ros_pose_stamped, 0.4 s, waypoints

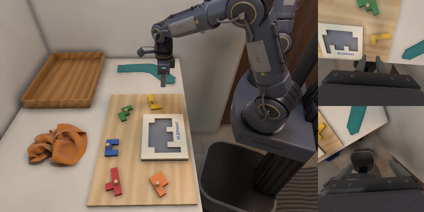R 396 -205 295, 0 0 -100, 0 -100 0, 110. L 482 153 182, -1 0 -100, 38 -93 0, 29. Base. Camera 236 825 735, 26 -67 -70, -93 -37 0
right_pose: {position: {x: 0.3958, y: -0.2051, z: 0.2950}, orientation: {x: 1.000, y: 0.000, z: -0.001, w: 0.000}}
right_gripper: {position: 0.1100}
left_pose: {position: {x: 0.4825, y: 0.1529, z: 0.1821}, orientation: {x: -0.981, y: -0.192, z: 0.003, w: 0.001}}
left_gripper: {position: 0.0285}
base: {forward: 0.0000, left: 0.0000, turn_left: 0.000}

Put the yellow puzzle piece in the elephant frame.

right_pose: {position: {x: 0.3959, y: -0.2051, z: 0.2949}, orientation: {x: 1.000, y: 0.000, z: 0.000, w: 0.000}}
left_pose: {position: {x: 0.5390, y: 0.1409, z: 0.0637}, orientation: {x: -0.939, y: -0.345, z: 0.001, w: 0.003}}
base: {forward: 0.0000, left: -0.0001, turn_left: 0.000}
